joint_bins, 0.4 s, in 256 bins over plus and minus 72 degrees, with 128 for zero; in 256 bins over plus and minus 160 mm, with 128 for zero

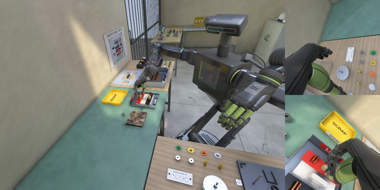R joints 106 56 -113 119 56 -81 100, 483 -271 930, 0 1 -100, 85 -53 -1, 22, tips 15 29 124, 24 65 125, 6 67 126, -10 42 56, -22 42 51. L joints 104 85 -53 120 96 -103 35, 337 371 1172, 0 0 -100, -100 0 0, 96, tips 15 12 123, 21 -106 124, 4 -106 125, -13 -107 122, -28 -104 102. Torso joints 385. Base. Camera 739 587 1537, -25 -78 -58, -93 36 -8

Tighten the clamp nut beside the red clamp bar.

124 103 131 100 158 92 192 20 128 128 128 128 128 128 128 128 128 128 128 128 128 128 128 128 128 128 128 128 128 128 255 128 128 128 128 128 128 128 128 128 128 128 128 128 128 128 128 128 128 128
